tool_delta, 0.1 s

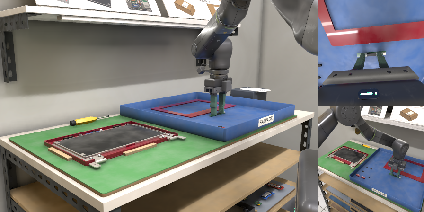R 214 237 1093, 0 100 0, 72 0 70, 37. Base. Camera 1064, 0 20 98, 100 0 0

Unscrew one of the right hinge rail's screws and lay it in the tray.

R500500497 B500500500
